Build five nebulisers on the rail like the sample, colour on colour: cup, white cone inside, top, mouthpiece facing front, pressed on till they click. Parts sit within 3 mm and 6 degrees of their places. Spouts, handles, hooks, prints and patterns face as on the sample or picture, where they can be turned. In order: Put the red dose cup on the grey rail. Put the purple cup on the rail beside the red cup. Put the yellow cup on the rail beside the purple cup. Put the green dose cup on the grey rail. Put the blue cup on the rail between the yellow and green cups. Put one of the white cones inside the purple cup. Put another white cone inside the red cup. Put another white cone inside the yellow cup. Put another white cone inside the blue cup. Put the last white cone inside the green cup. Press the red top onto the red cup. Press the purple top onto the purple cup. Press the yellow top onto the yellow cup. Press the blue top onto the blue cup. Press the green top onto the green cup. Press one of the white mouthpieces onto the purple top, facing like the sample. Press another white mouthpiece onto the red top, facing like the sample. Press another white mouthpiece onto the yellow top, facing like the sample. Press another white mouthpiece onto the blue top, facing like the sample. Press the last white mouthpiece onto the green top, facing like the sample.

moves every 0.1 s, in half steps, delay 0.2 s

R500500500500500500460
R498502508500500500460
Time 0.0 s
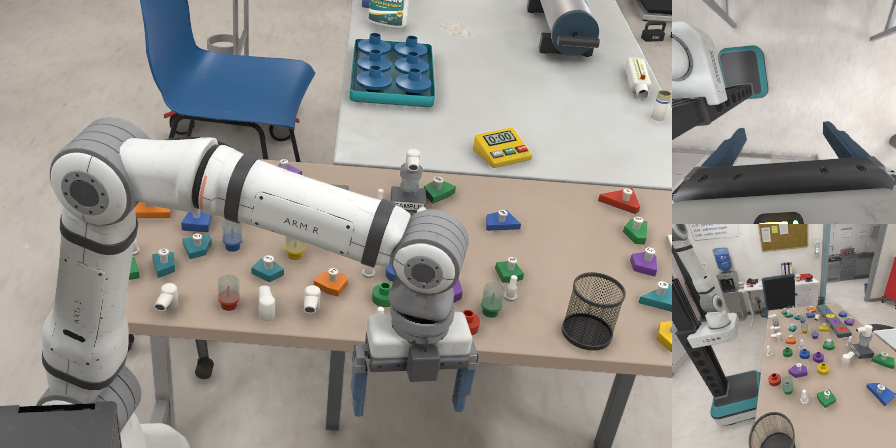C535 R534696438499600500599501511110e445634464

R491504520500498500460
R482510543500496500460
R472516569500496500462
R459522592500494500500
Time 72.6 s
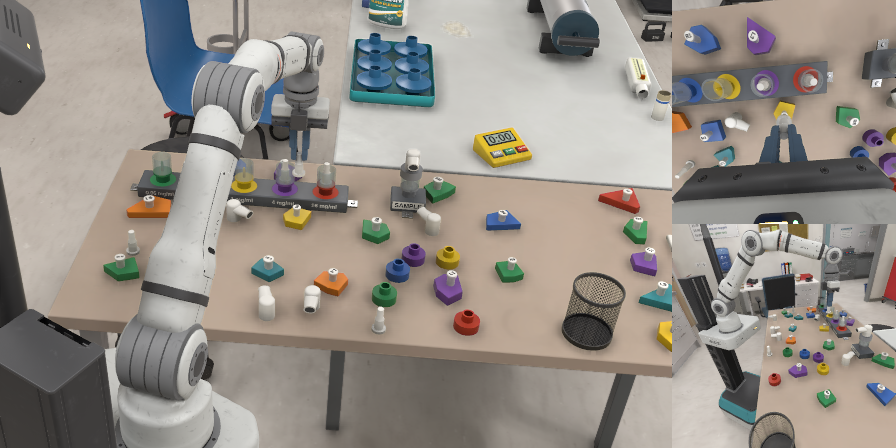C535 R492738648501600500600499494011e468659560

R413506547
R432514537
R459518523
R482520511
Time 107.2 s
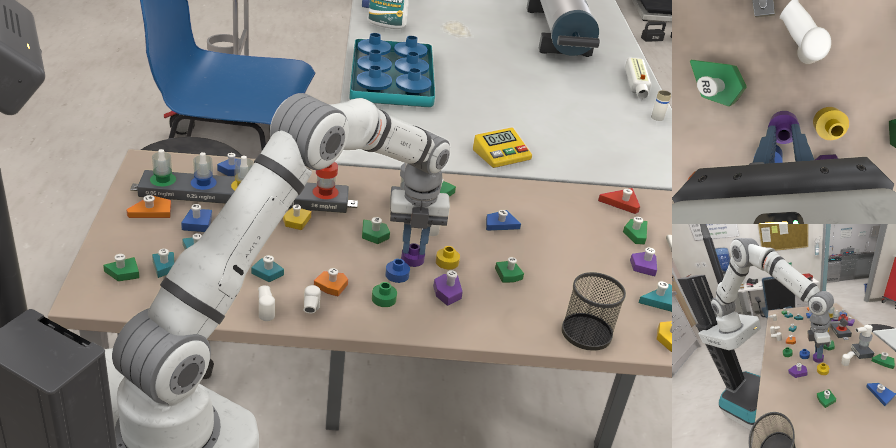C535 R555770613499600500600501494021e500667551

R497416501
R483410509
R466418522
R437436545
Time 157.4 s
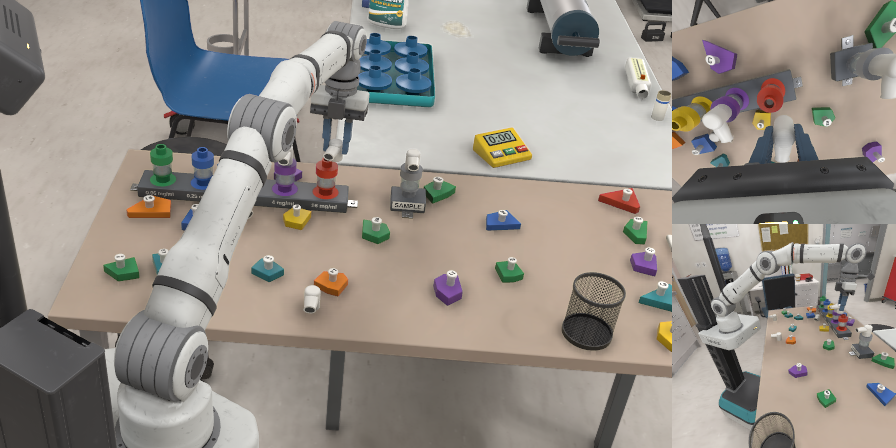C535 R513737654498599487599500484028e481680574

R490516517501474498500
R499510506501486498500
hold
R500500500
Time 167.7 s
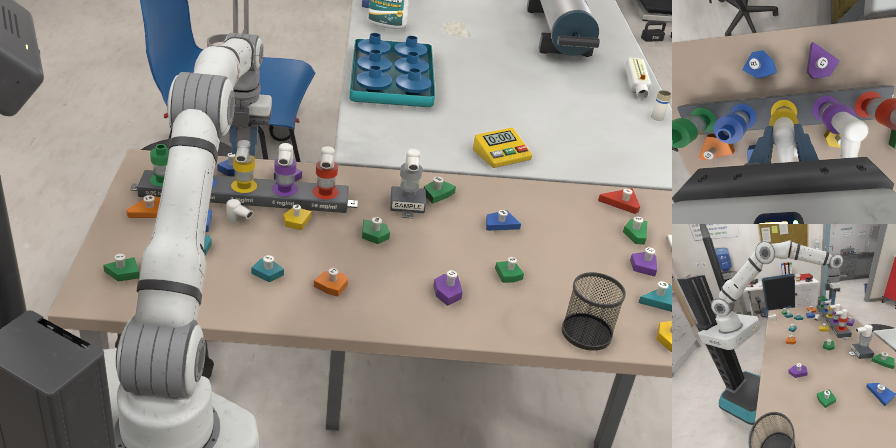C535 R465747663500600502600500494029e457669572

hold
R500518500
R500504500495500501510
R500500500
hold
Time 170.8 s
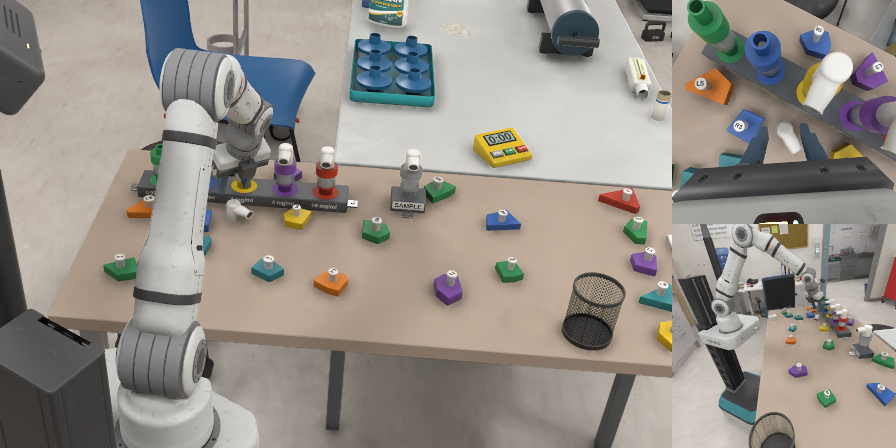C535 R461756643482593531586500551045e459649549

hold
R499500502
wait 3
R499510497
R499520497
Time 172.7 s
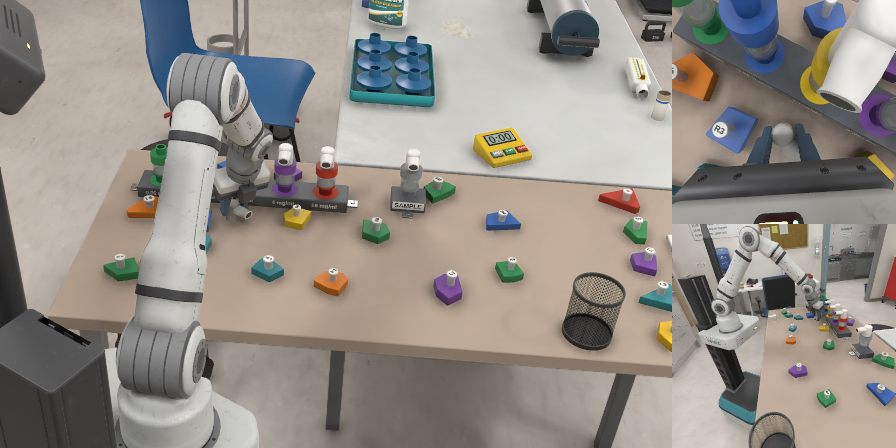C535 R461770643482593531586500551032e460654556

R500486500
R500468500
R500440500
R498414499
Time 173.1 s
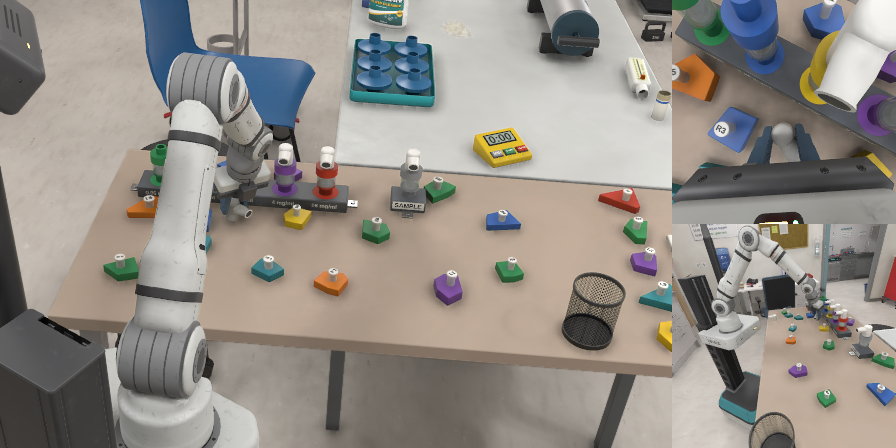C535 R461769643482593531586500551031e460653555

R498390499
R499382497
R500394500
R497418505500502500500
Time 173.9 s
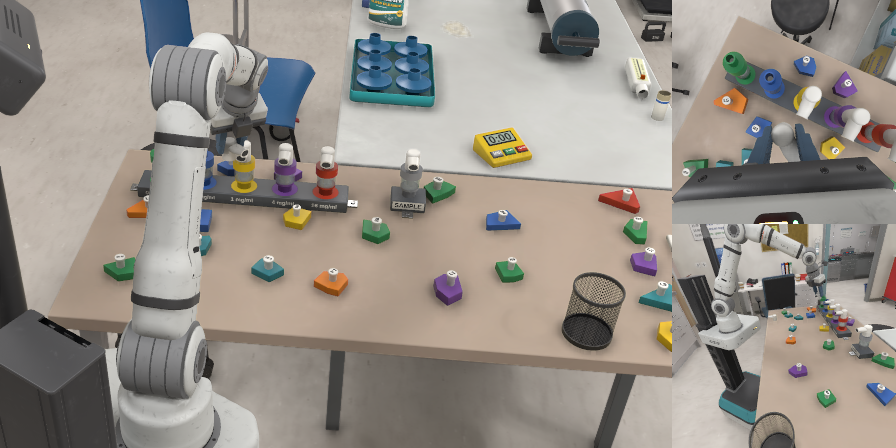C535 R458733646484593532590501543031e457644541

R436520574502578501500
R450528559502578501500
R473528535502566501500
R489522515502550501500
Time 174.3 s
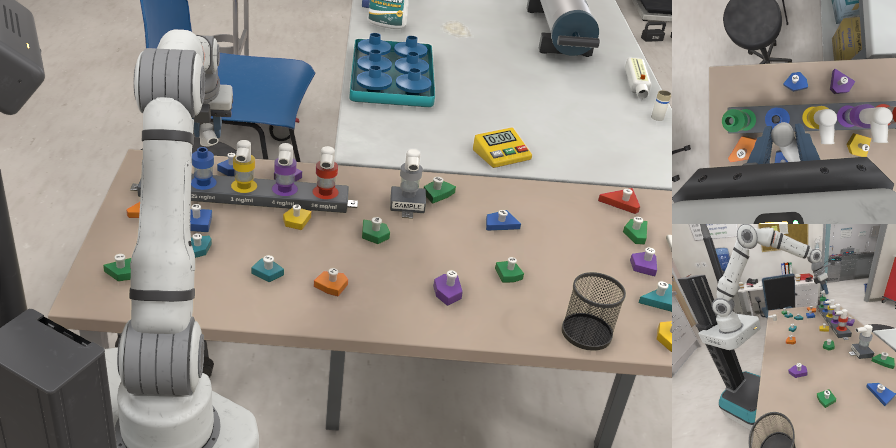C535 R445736662503593535600500492031e448650551

R499512502502528501500
hold
hold
hold
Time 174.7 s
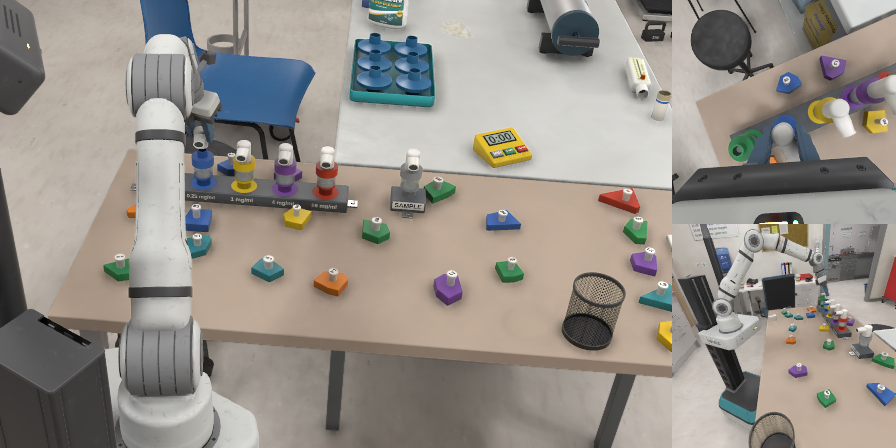C535 R443740666514593534593500462031e444655558

R501496498500504500500
R503494499500510500500
R503496499498512499500
R501504498497510501500
hold
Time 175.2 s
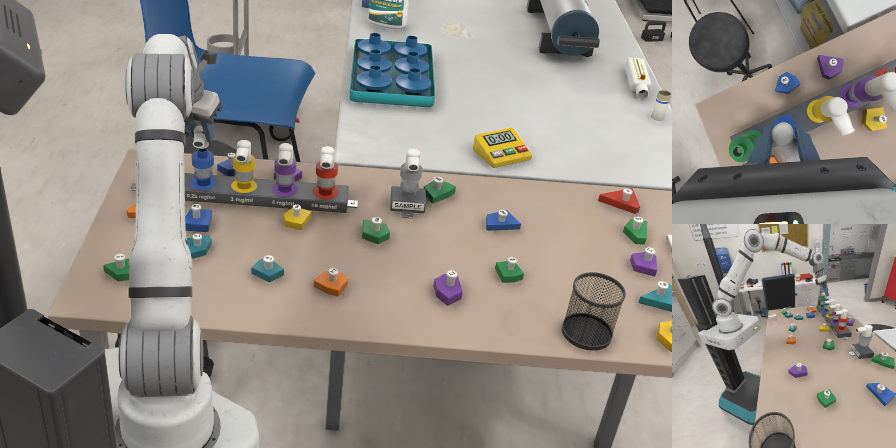C535 R443739665515593533591500459031e443655558

R500502500500502500500
hold
R500500500
hold
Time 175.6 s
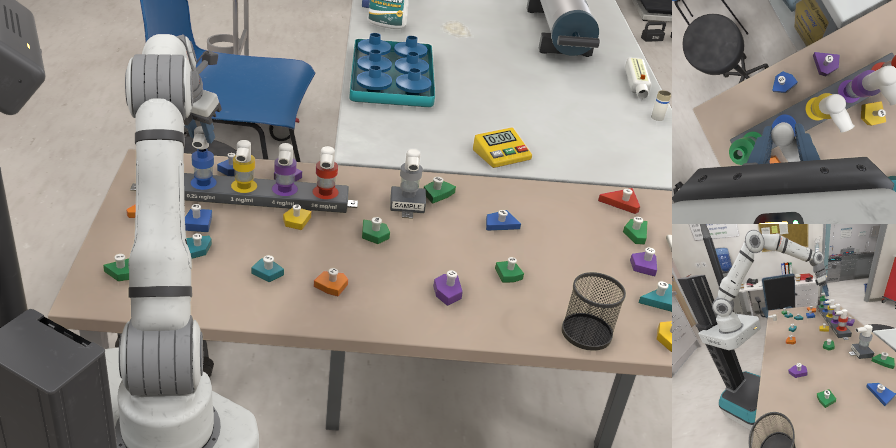C535 R443740665516594531589500455031e443656559

R503504499
R502512501
R500518500
R500520500
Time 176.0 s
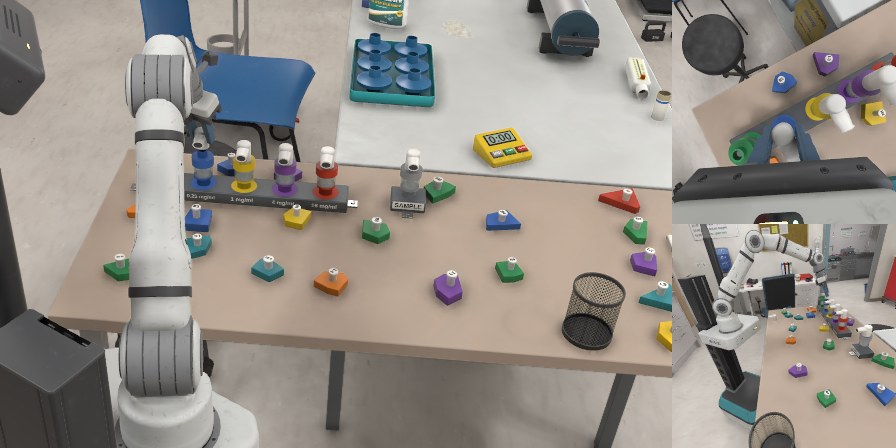C535 R443741665516593532589500455031e443656559

R499520497
R500520500
R500522500
R500522500
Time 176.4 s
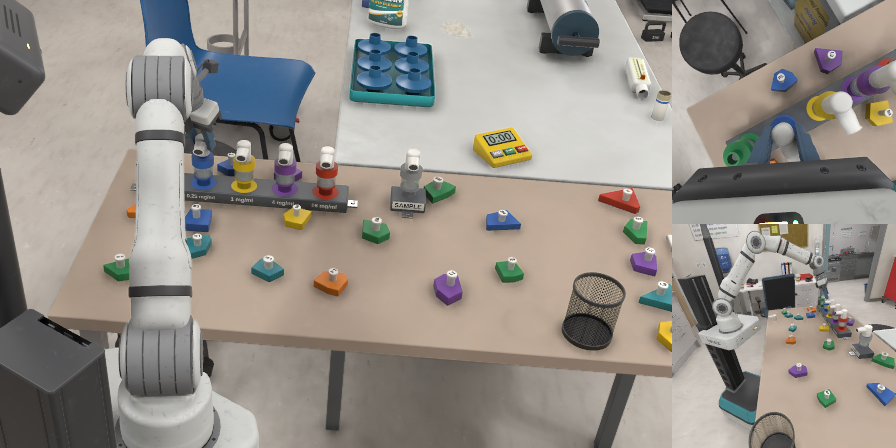C535 R443745665516593532589500455031e443657560

R501528498
R501536498
R501538498
hold
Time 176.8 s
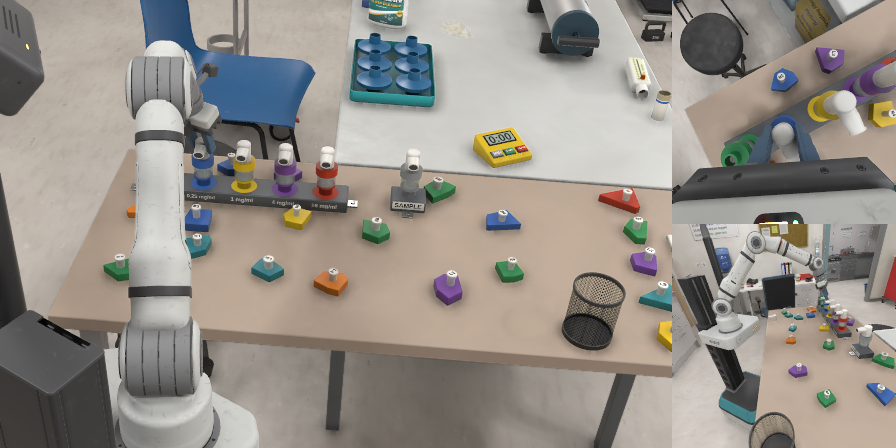C535 R443746665516593533589500455031e443657560

hold
R501520498
R501506498495500501510
R501502498497500501507
hold
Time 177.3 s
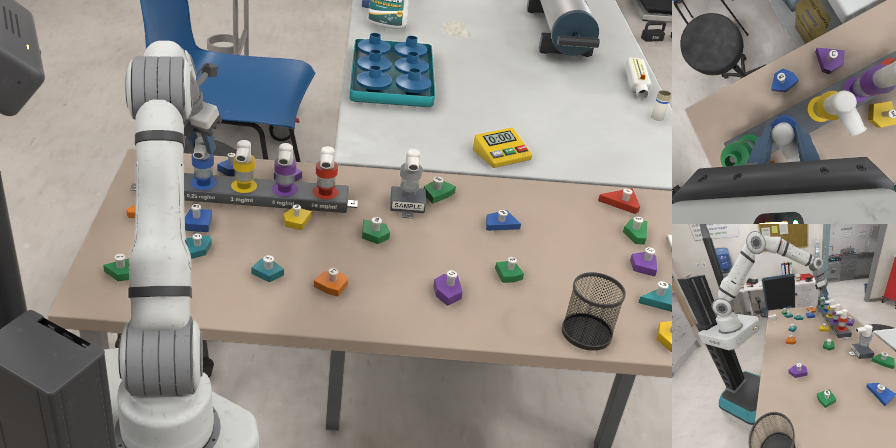C535 R443746665516593533589500455031e443657560

hold
hold
hold
hold
R500484500
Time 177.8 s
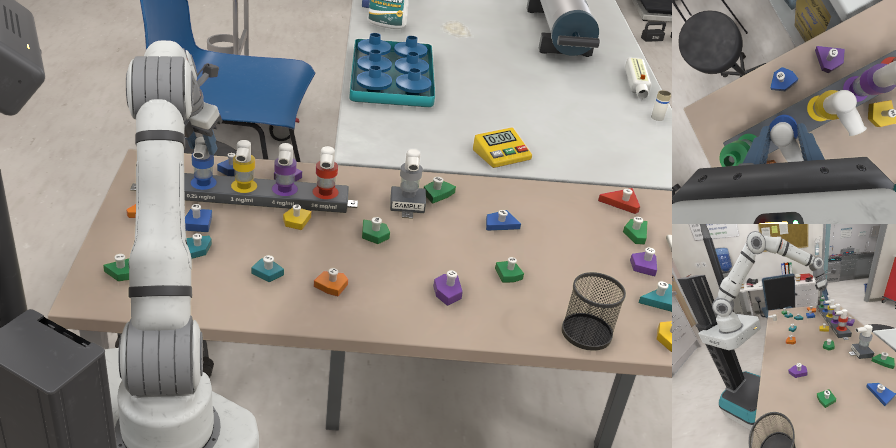C535 R443747665516593532589500455038e443657560

R499468497
R499448490
R500436477500500500506
R499448446497500501500
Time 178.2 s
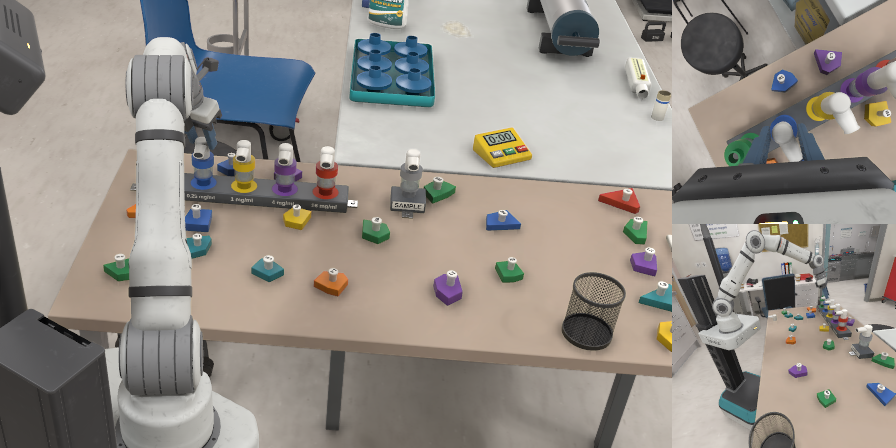C535 R443742665516593532589500455038e443656559

R498472416494498503500
R497500390491494504500
R497520373491494504500
R496532368488492505500
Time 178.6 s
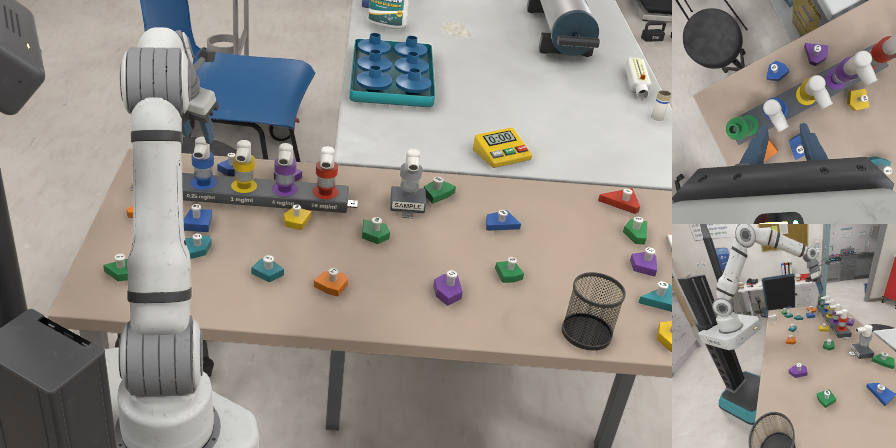C535 R443733651514594530590500456044e444648548

R494534367485492505500
R494534367484490507500
R495534365484490507500
R497532366483490506500
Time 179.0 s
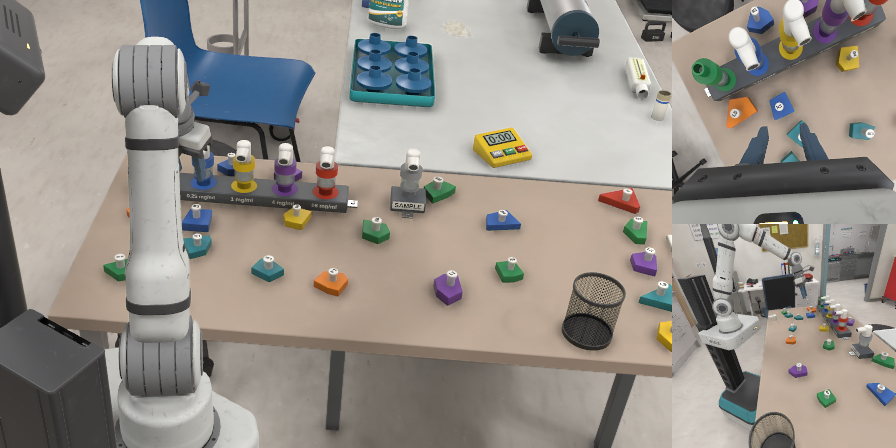C535 R441740623509597522592500462044e445639530

R497532366483490506500
R496534368484490504500
R495536372484490504500
R495538393485492503500
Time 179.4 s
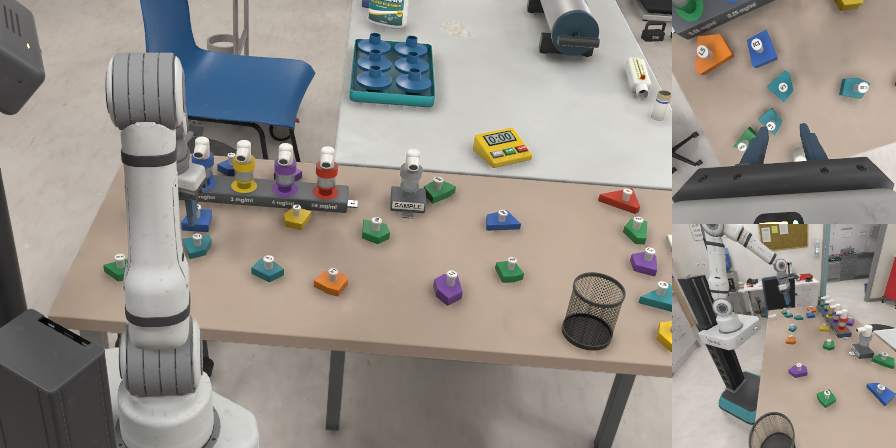C535 R440747594503599512595500469044e447634514

R497540417487492502500
R499536451489494503500
R500528477492496502500
R501516491
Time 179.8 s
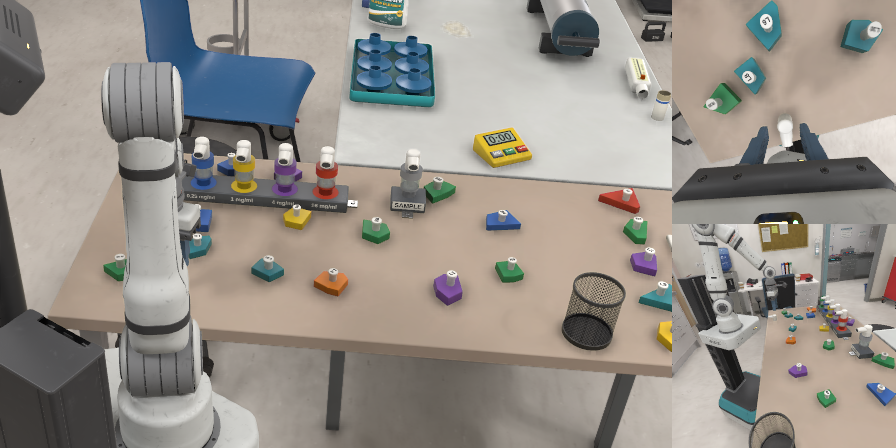C535 R439755573501600503597500475044e448633504

hold
hold
hold
hold
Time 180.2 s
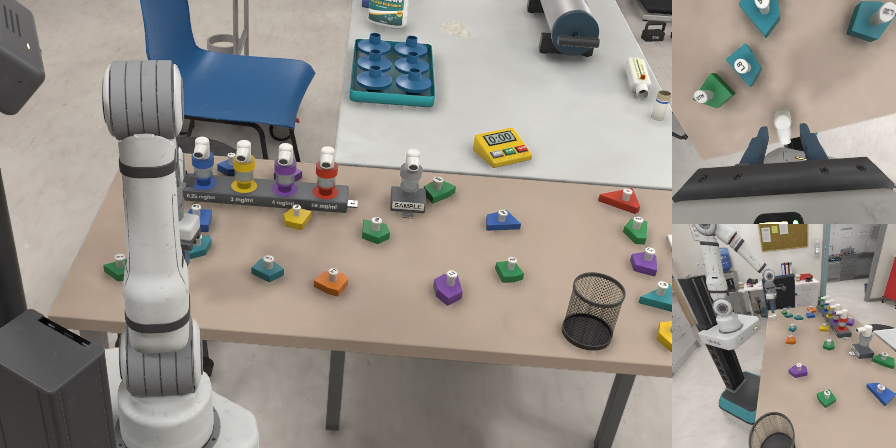C535 R439757571500600500597500476044e448633505

hold
R498508499
R497520501
R497534501
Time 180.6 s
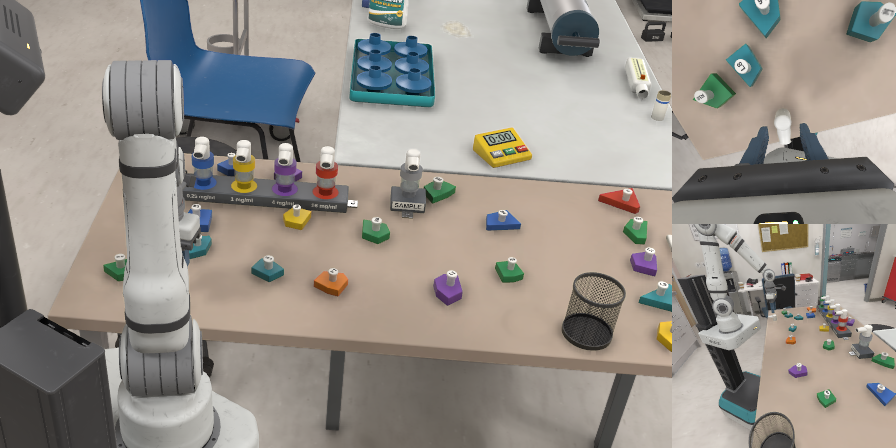C535 R439758571500600500597500476044e448633506

R497542501
R498544499
R498540499
R500526500
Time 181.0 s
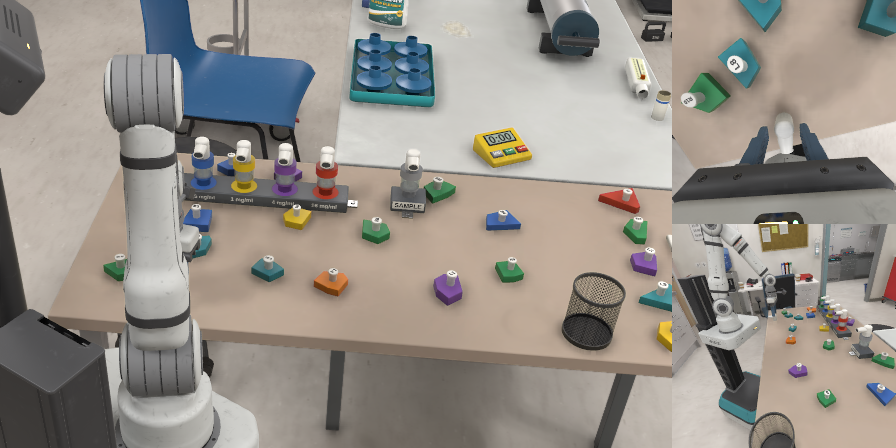C535 R438765571500600500597500476044e447634512

R500514500500500500471
R500508500
hold
R500502500
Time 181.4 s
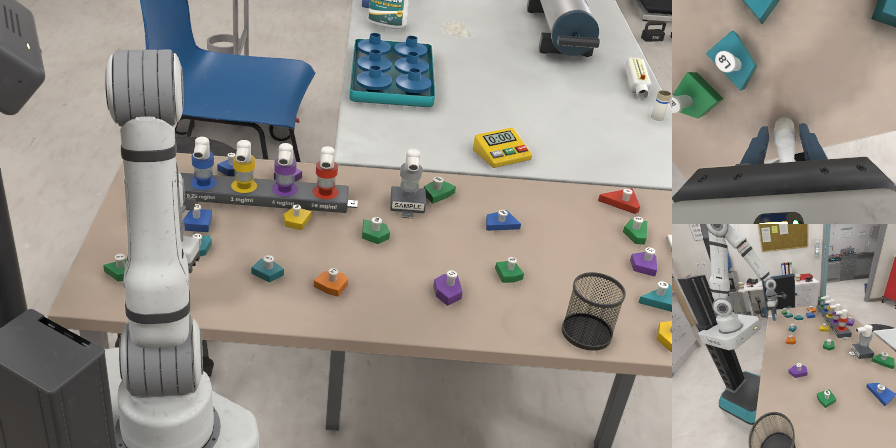C535 R438771571500600500597500476038e446635518

hold
hold
R501486498
R501470498
R500444500
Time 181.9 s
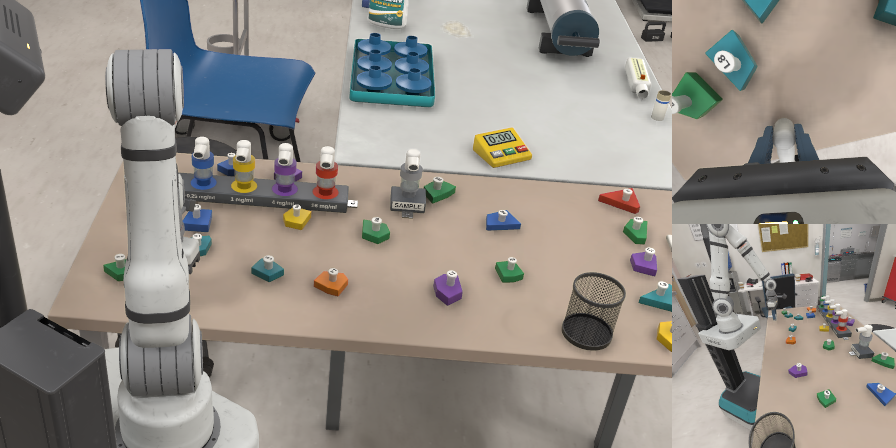C535 R438771571500600500597500476029e446635519

R499426502
R497428512
R495442529
R486458564
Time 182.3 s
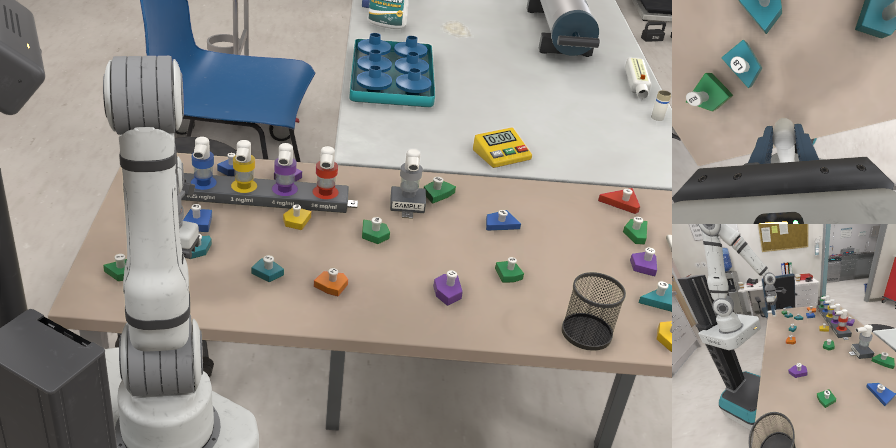C535 R438760571500600500597500476029e448633508

R481470593500498500500
R477478616500494500500
R473480626500494500500
R472482627502494501500
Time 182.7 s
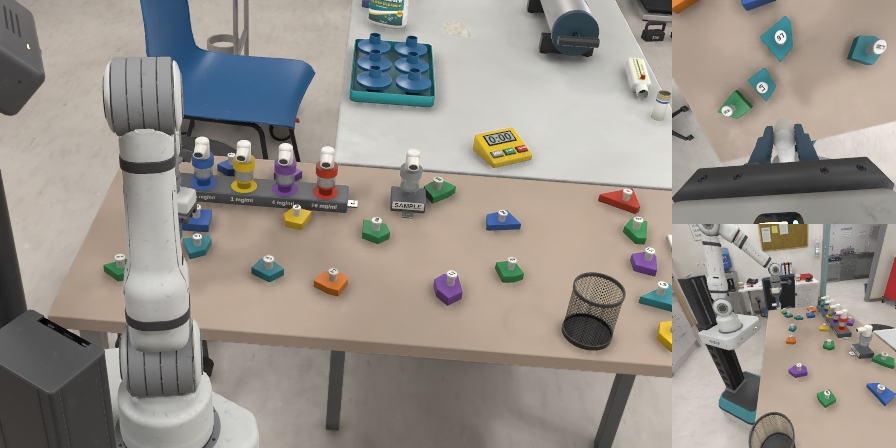C535 R436750584500600500597500477029e447634511

R472482627502494501500
R475482627502492501500
R474482628502492501500
R474482628502492501500
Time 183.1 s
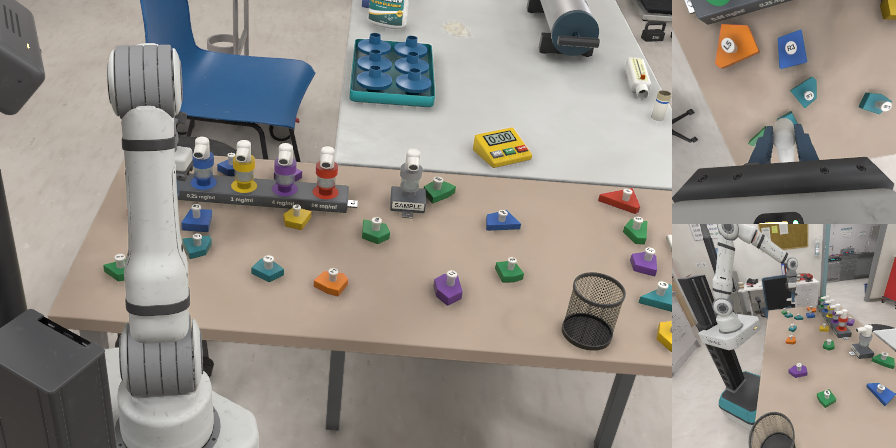C535 R431746611500600499598500481029e444640532

R472480627502492501500
R473482626503492499500
R475484622501492498500
R478490605500494500500
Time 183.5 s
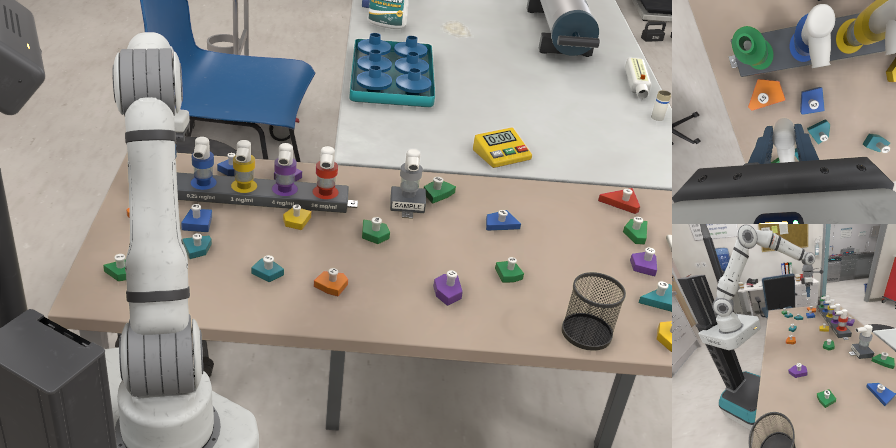C535 R425742639500600499599500487029e440651553

R482496587502494501500
R489502558
R494506531502496501500
R497506512
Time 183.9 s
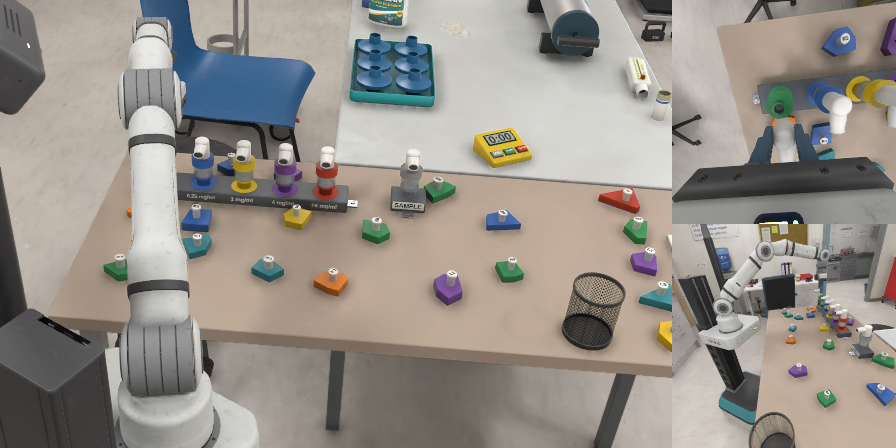C535 R421740662500600499600500493029e437669571

hold
hold
hold
R502504501501504498500
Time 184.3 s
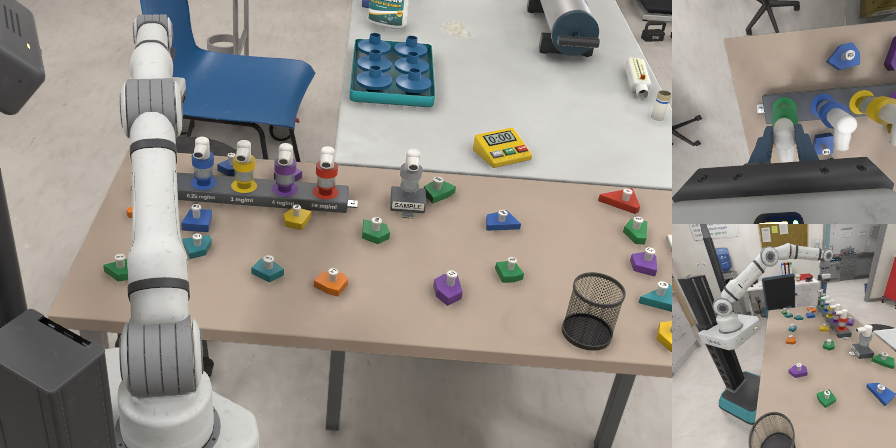C535 R420741666500600500600500494029e436674575

R502510501
R500516500500504500500
R500518500
R500520500
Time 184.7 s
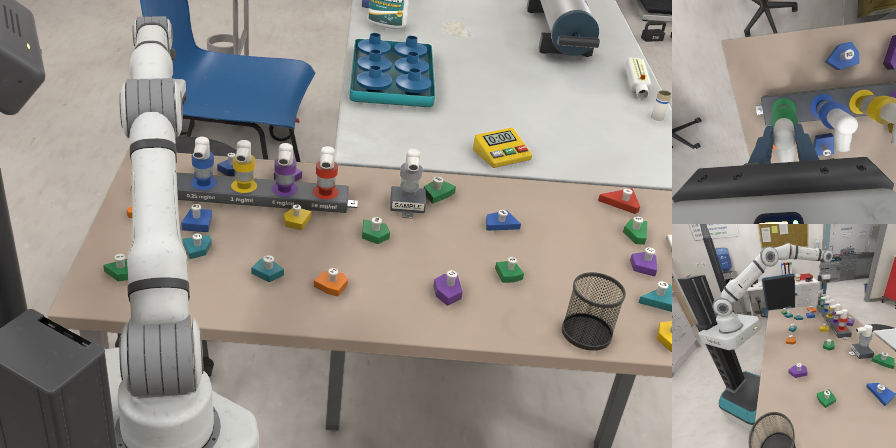C535 R420743666500600500600500493029e436674575

R500520500
R500522500
R500522500
R500526500
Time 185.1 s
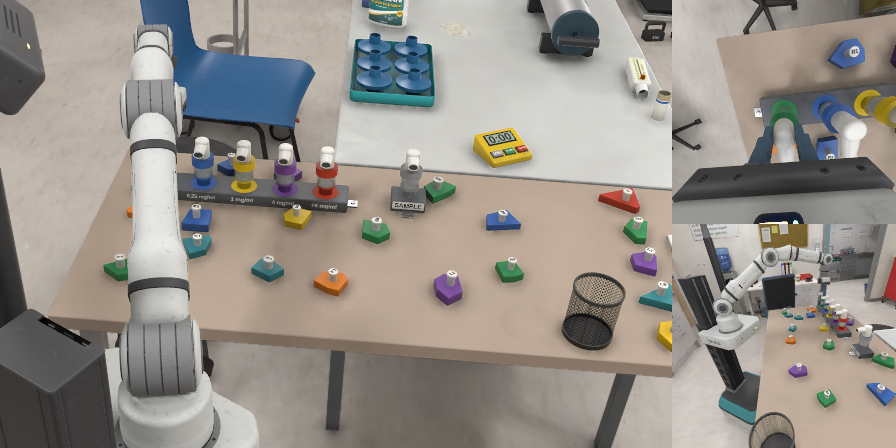C535 R420747666500600500600500492029e436675575

R500534500
R500536500
hold
hold
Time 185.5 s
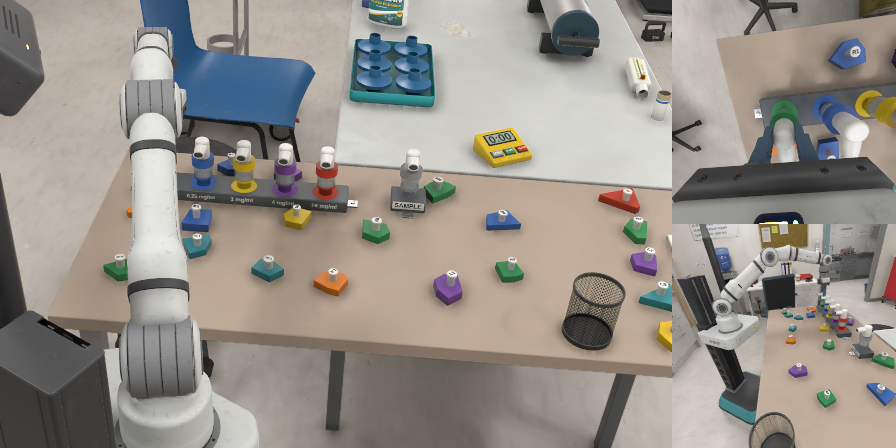C535 R420747666500600502600500492029e436675575

R500518500
R500504500496500500510
R500500500497500501509
hold
hold
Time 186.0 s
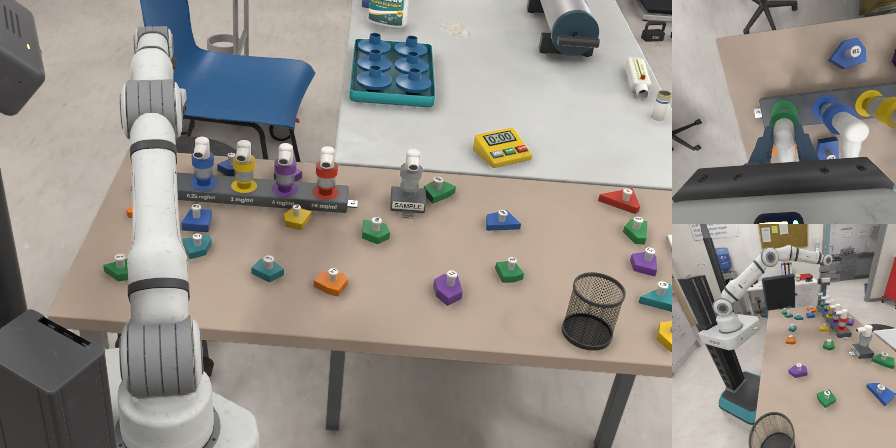C535 R420747666500600500600500492029e436675575

hold
hold
R501488498
R501476498
R501458498
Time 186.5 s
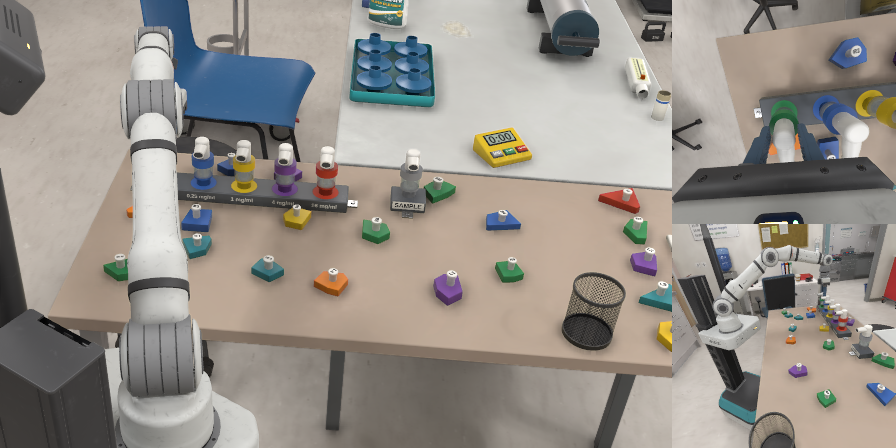C535 R420747666500600500600500492038e436675575

R502446492500500500540
R505448471500500500540
R510458443500500500540
R514466420500500500540
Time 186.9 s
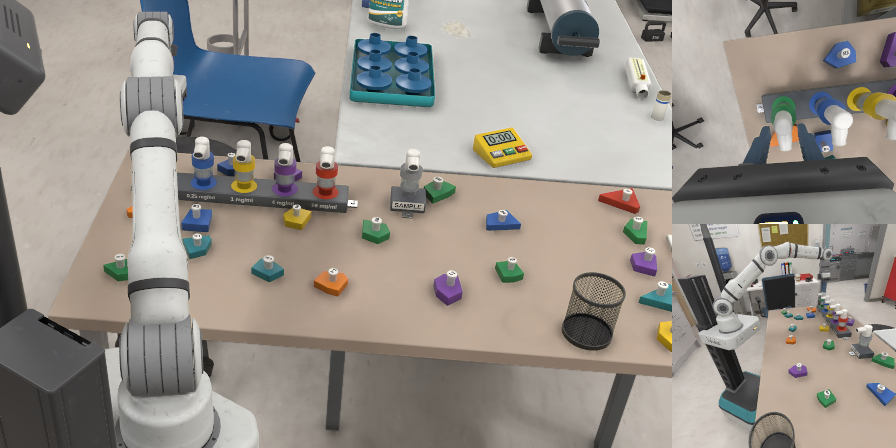C535 R421738665500600500600500492038e437673574

R515470410500500500540
R516476417498500499540
R513482434498500499540
R507488456500500500534
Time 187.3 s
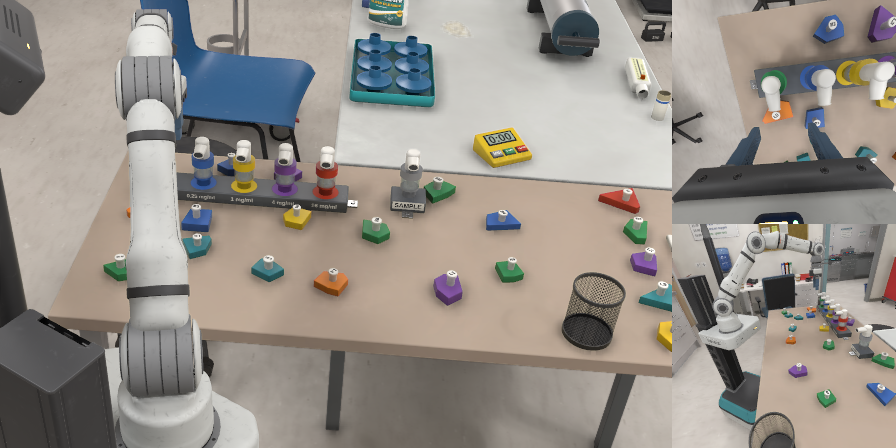C535 R424731648500600500600500492072e439657559

R503492474
R503496488
hold
R500502500
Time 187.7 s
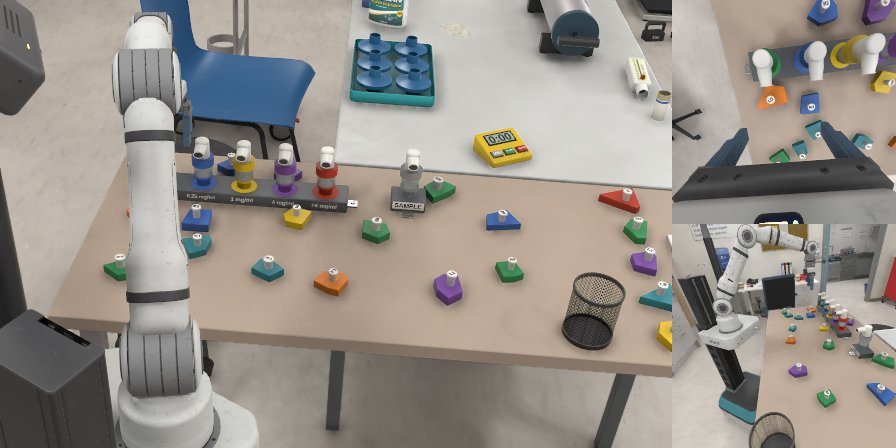C535 R425728639500600501600500492108e440649550

hold
hold
hold
hold
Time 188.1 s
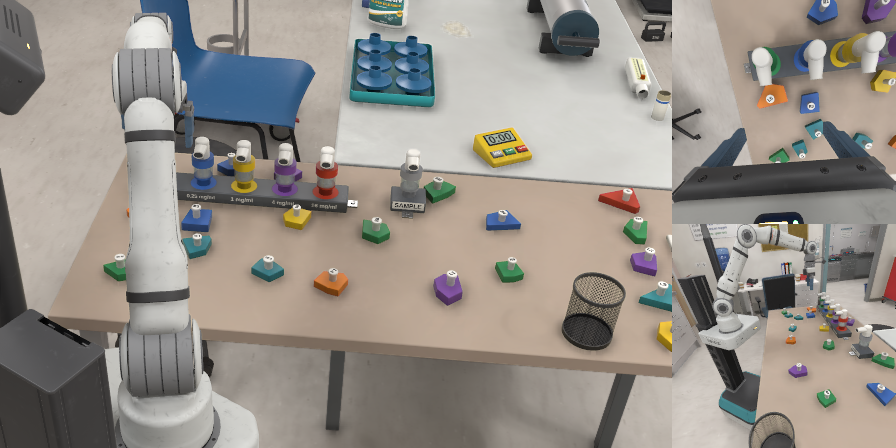C535 R425729639500600500600500492110e441649549

hold
hold
hold
hold
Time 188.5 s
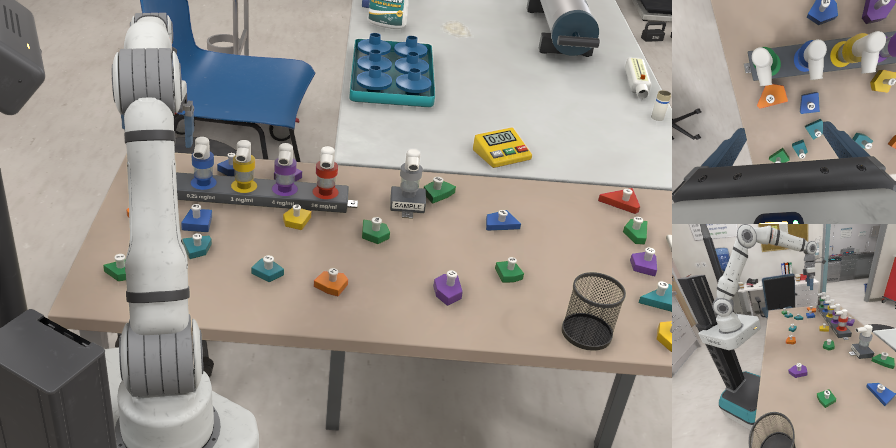C535 R425729639500600500600500492110e441649549

hold
hold
hold
hold
